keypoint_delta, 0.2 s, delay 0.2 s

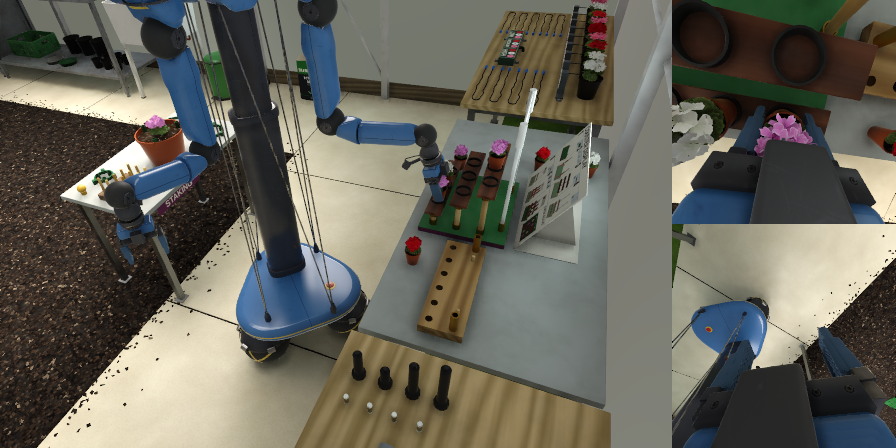R -637 931 972, 0 100 0, -93 0 -36, 94. L 285 985 1247, 27 95 -12, -40 0 -91, 52. Base. Camera 1097, -5 66 75, 100 8 0

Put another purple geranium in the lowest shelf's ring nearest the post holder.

R500500500 L500500500495500488506500512 B500500500
